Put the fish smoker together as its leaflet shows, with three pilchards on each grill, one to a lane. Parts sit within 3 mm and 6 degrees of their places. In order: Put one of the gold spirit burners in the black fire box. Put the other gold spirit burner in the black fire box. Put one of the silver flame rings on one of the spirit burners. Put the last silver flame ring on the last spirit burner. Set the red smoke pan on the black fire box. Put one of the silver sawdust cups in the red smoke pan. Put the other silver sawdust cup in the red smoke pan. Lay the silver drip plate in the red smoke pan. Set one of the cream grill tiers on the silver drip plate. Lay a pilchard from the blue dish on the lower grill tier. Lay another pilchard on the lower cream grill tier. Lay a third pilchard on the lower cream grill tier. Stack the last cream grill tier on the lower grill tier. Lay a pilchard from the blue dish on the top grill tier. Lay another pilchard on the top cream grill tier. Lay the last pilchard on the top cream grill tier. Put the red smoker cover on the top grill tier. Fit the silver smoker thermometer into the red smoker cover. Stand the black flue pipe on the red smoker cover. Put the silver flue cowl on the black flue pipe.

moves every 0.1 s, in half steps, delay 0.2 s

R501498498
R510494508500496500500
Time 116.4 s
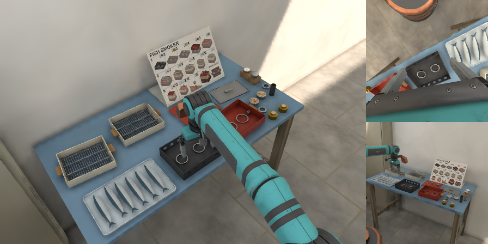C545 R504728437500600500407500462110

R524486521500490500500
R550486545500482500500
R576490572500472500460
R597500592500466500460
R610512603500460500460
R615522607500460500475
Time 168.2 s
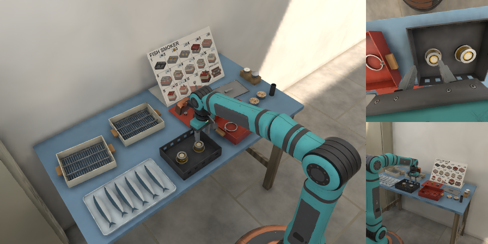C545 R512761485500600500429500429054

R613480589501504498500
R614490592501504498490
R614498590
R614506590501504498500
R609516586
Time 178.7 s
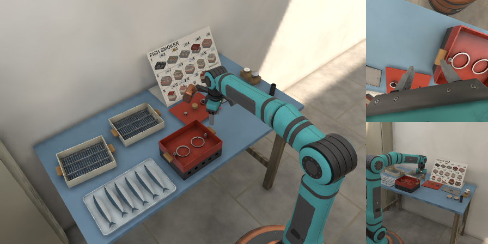C545 R527751503499600500464499407066

R608520607501452498500
R609522605501454498500
R607524606501454498500
R607526604500454500500
R607530604502454501500
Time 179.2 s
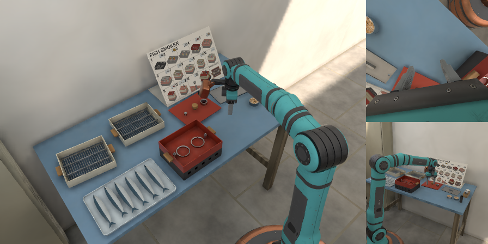C545 R547755523499600500494500400066

R605532603502454501500
R605536603503454499500
R601540598501454498500
R596544594501456498500
R582546578501462498500
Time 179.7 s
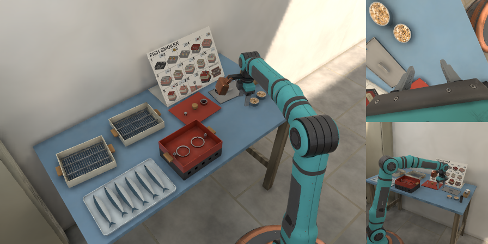C545 R567761543499600500524500403066

R564546563501468498500
R545538541501476498500
R525528524501484498500
R513516511
hold
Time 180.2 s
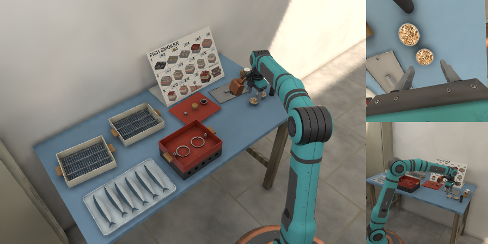C545 R582769558499600500547500412066

hold
hold
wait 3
R495496496
hold
hold
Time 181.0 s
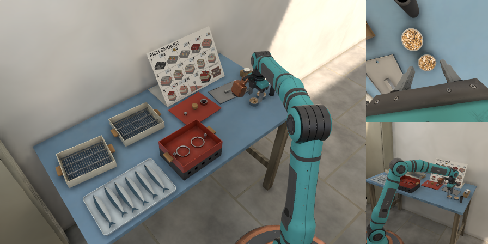C545 R584772559500600500551500414066

hold
hold
R499506497
R499516497
R499530497502500501500
R501538498
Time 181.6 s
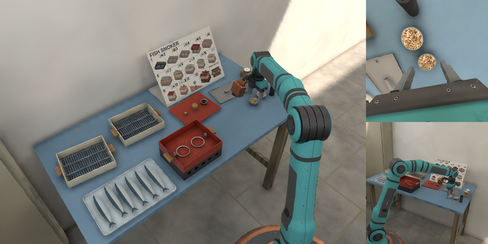C545 R583772559500600500551500414066

R501534498
R501526498
hold
hold
R499500497
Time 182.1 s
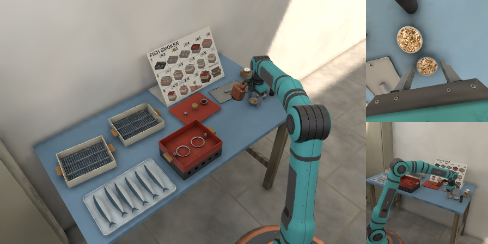C545 R584778559500600500551500414066

R499498497500500500460
R499498497500500500460
R499498497500500500460
R499498497500500500490
R499498497500500500490
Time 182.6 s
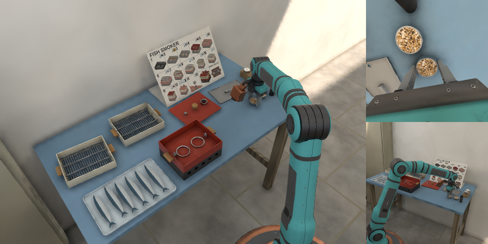C545 R584779559500600500551500414051

R499498497500500500490
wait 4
R494478494
R485456484
R462430463
R441416441
R420414420
R408422406
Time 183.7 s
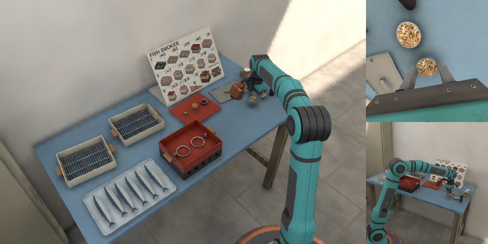C545 R581773557500600500551500414050

R398432398
R396442393
R392448391
R392452391
R390454391
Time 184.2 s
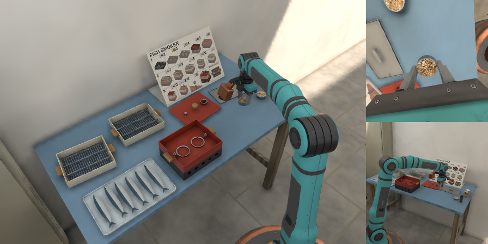C545 R563760539500600501551501414050

R390458391
R391462389
R391464389
R389466388
R389470388
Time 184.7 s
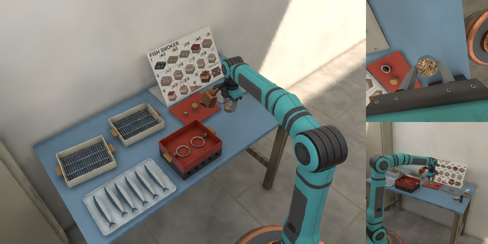C545 R543752520500600501550501414050

R389472388
R389476388
R389478388
R387482387
R387486387
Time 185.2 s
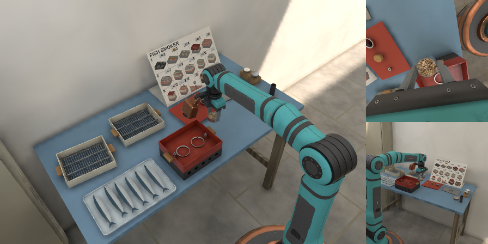C545 R524748501500600501550501414050

R387492387
R391500389
R396508393
R410520408
R427530425
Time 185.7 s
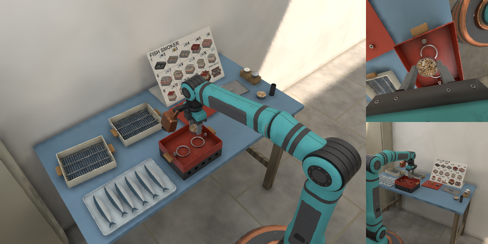C545 R501746478500600501550501414050

R451532448
R471528468
hold
R496508494
hold
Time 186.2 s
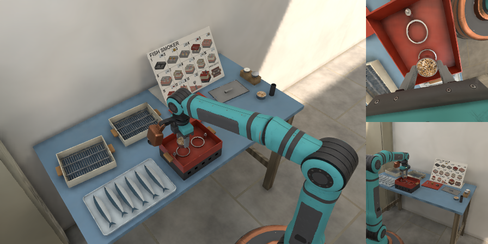C545 R489751467500600501551500414050

hold
hold
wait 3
R506498500
hold
hold
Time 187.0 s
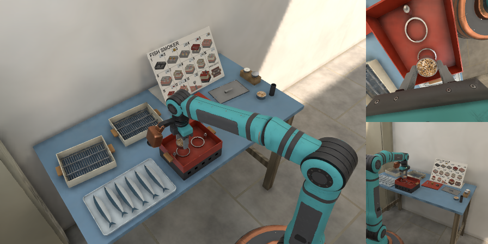C545 R488752466500600500551500414050

hold
hold
R503506499
R503518499
R503538499
R503554499
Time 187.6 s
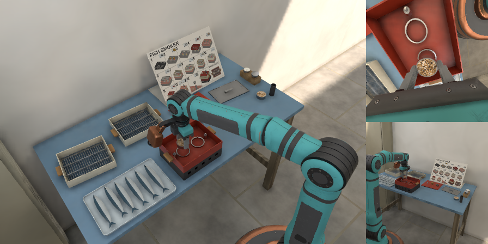C545 R489752467500600500551500414050

R503558499
R503552499
R503538499
R502524501
hold
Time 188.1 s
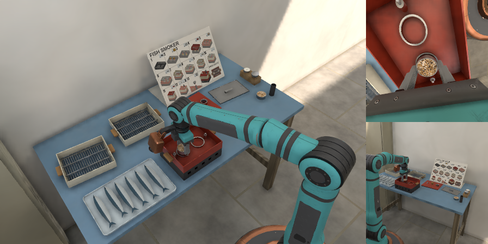C545 R489762467500600500551500414050

R503504499
R501500498
hold
hold
R503500499500500500511
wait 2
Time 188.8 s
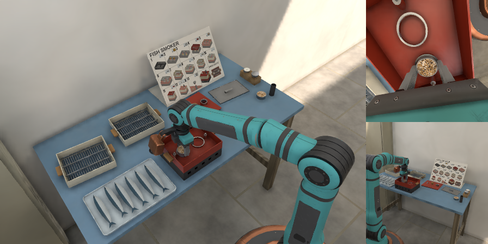C545 R489764467500600500551500414050

hold
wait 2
R504476501
R508454507
R525428524
R547416542499500502505
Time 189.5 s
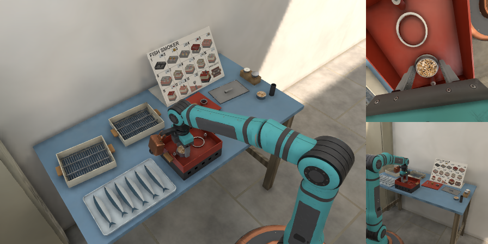C545 R489765467500600500551500414061

R571422568
R591436585
R601456598
R607472604
R610484607
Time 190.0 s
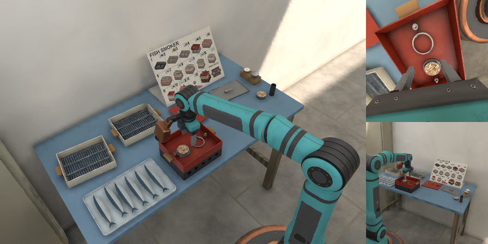C545 R497751475499600500551500414066

R612492608
R612498608
R614504609
R614506609
R611510610
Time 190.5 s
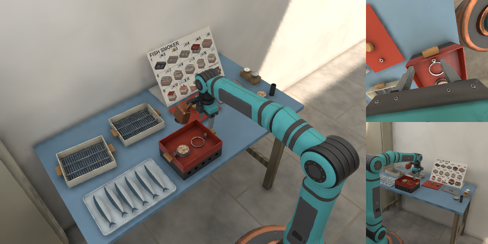C545 R517748495498600500551500414066

R612512608
R610516607
R612518608
R612520608
R612522608
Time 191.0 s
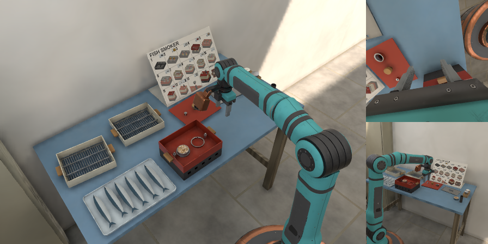C545 R538750515498600499551500414066

R610524607
R608526607
R608528607
R608530607
R608532607
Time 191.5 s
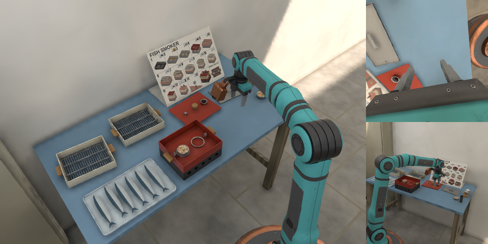C545 R558754535498600500551500414066

R607534604
R605538603
R602542600
R598544594
R586546582
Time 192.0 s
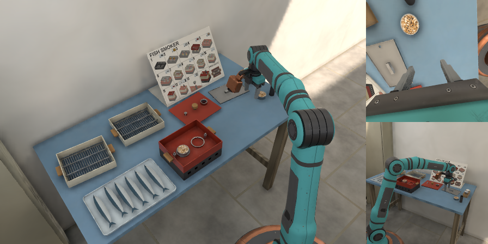C545 R576760553499600500551500414066

R568544565
R546536544
R527528525
R513514511
R505506504
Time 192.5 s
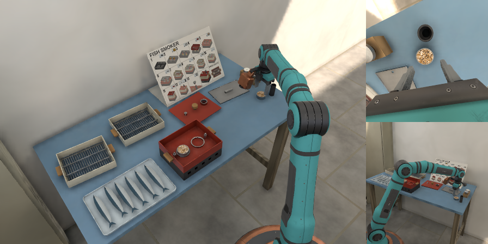C545 R593769570499600500551500414066

hold
hold
hold
hold
hold
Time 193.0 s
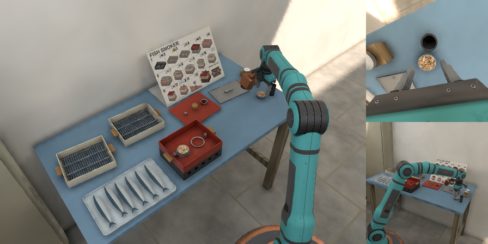C545 R596772572499600500551500414066

hold
R495496496
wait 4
R499506497501500498500
R499516497
R499530497
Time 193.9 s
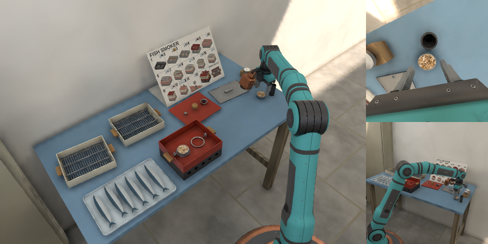C545 R595772572499600500551500414066

R499538497
R499536497
R499526497
hold
R499504497
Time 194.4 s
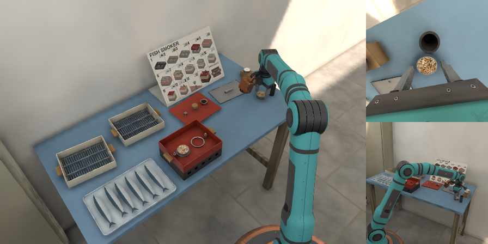C545 R595778572500600500551500414066

hold
R499498497500500500460
R499498497500500500460
R499496497500500500460
R499496497500500500490
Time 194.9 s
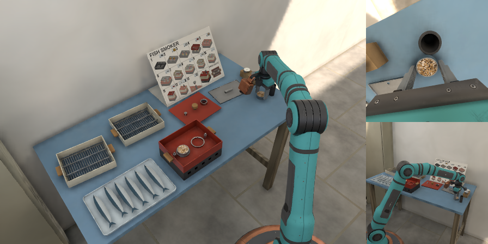C545 R595779572500600500551500414056

R499496497500500500490
R501496498500500500490
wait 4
R494478494
R485458484
R464434464
R444420442
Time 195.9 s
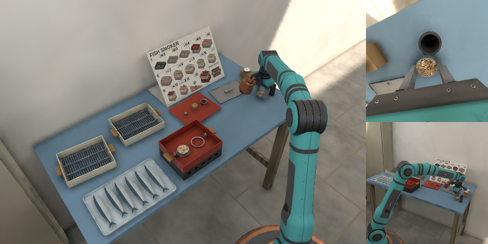C545 R595779572500600500551500414050

R425422420
R413426405
R403438397
R400446394500500500500
R398452393
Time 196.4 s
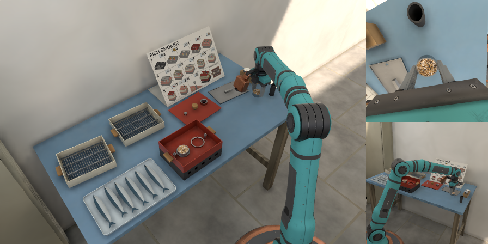C545 R585766562500600500551500414050

R397456391
R397460391
R397464391
R395466390
R395468390
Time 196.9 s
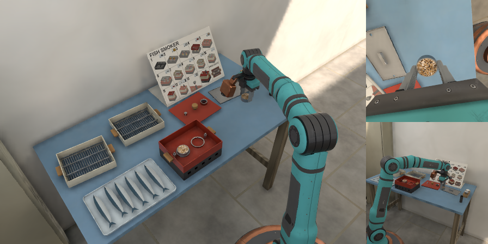C545 R568758545500600500550500414050

R396470388
R396472388
R396474388
R396476388
R394480388
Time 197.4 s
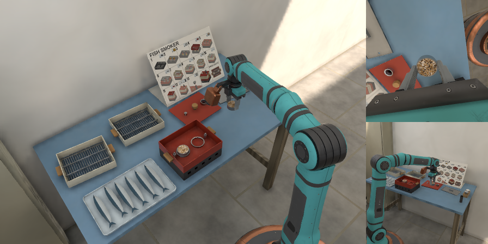C545 R547752522501600501550500414050

R394482388
R394486388
R396490388
R397494391
R402500395
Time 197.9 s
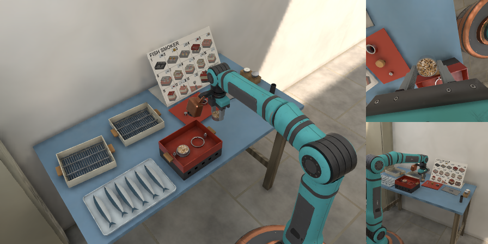C545 R527749502501600500550500414050

R414508408
R430516424
R451518446
R469518468
hold
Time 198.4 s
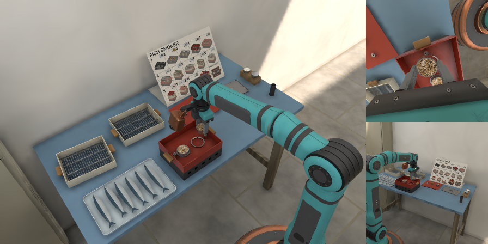C545 R510749485501600501550500414050

R496506492
hold
hold
hold
hold
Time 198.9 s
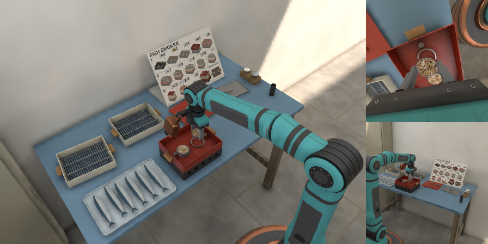C545 R505752479500600500551500414050

hold
hold
R504498501
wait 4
R503506499
R501518498
R501538498
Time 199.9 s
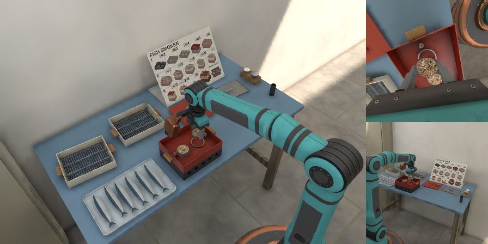C545 R505752480500600500551500414050

R501554498
R503558499
R503552499
R503538499
R503526499
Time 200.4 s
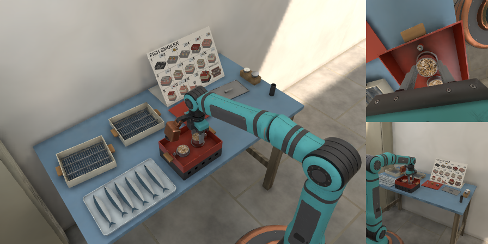C545 R505760480500600500551500414050

hold
hold
hold
R501500498500500500511
hold
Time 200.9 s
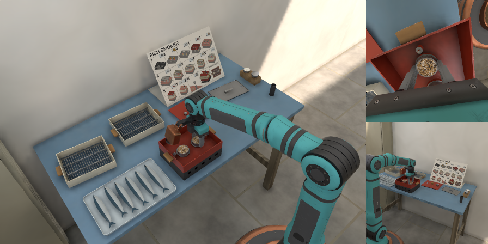C545 R505765480500600500551500414050

hold
hold
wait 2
R504476499
R506454506
R514424526
